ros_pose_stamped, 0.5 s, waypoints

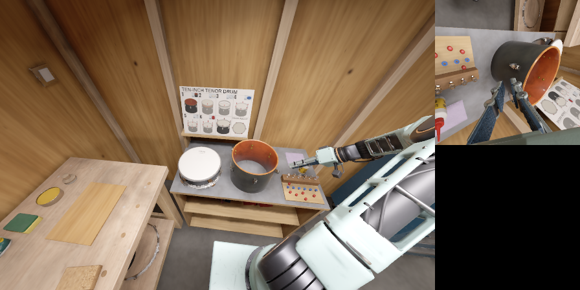R 484 -200 209, 22 62 -76, -28 78 56, 17. Base. Camera 0 143 809, 70 8 -71, 11 -99 0
pose: {position: {x: 0.4844, y: -0.2005, z: 0.2091}, orientation: {x: -0.099, y: 0.932, z: 0.315, w: 0.152}}
gripper: {position: 0.0167}
base: {forward: 0.0000, left: 0.0000, turn_left: 0.000}

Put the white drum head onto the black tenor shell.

pose: {position: {x: 0.4446, y: -0.0696, z: 0.2519}, orientation: {x: -0.256, y: 0.947, z: 0.094, w: -0.169}}
gripper: {position: 0.0150}
